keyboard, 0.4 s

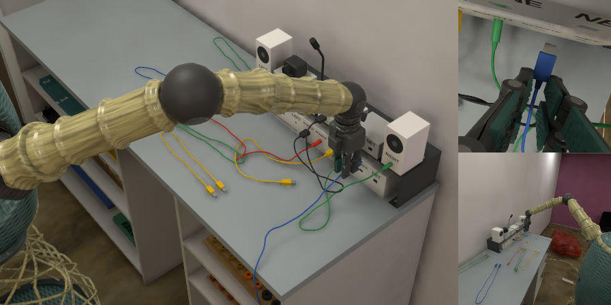R 250 1245 1259, 6 100 4, 56 -1 -83, 15. Base. Camera 2202, -3 68 73, 100 4 0

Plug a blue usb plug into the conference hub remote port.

> d1 f42 q2 x15
